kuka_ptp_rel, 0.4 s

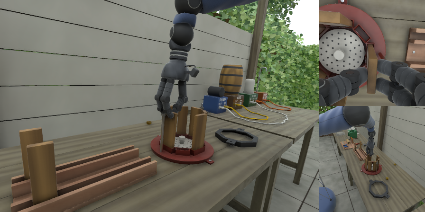R joints -3 112 -7 120 -66 15 65, 530 -612 159, 5 7 -100, 54 84 9, 8, tips 0 -16 176, 15 14 178, -15 15 178. Torso joints 642. Base. Camera 409 -43 297, 27 -94 -20, -96 -29 6

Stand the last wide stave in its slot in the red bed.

PTP_REL {A1 -0.06, A2 0.01, A3 0.06, A4 0.00, A5 0.00, A6 0.01, A7 0.02}
GRIP(16.2)
SET_thumb({thumb_x 0.0, thumb_y -12.4, thumb_z 2.9})
SET_index({index_x 0.0, index_y 11.8, index_z 2.6})
SET_middle({middle_x 0.0, middle_y 11.2, middle_z 2.9})
